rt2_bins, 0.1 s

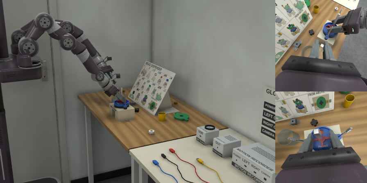R 588 -225 118, 68 0 -73, 0 -100 1, 55. L 587 -70 185, 27 -71 -65, -94 -35 -1, 18. Base. Camera -161 -2103 803, 40 87 -30, 91 -42 0

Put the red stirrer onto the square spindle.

0 128 128 128 128 128 128 76 128 128 128 128 128 128 97 128 128 128
